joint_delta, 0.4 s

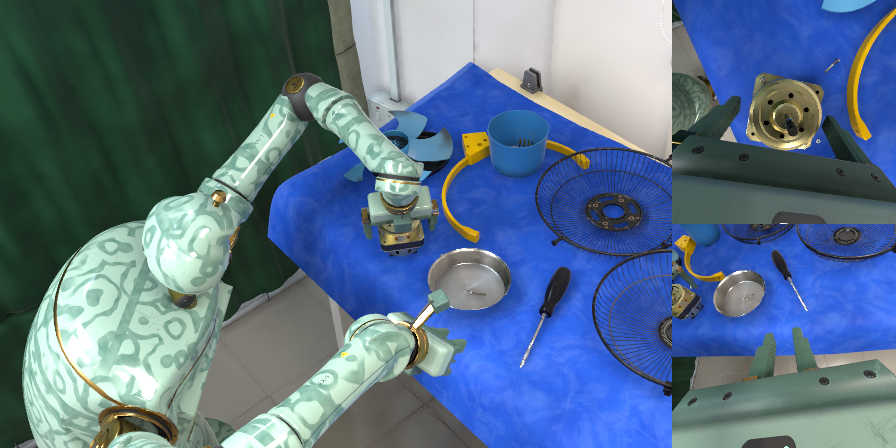R joints 166 29 -118 102 -71 39 0, 669 -7 148, 43 60 -68, 82 -58 0, 24. L joints -17 129 60 111 -121 131 107, 554 328 55, -9 34 -94, 97 22 -1, 110. Torso joints 7. Camera 741 -851 1253, -18 69 -70, 98 14 -12

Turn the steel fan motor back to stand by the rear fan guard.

L495497501504499493507500
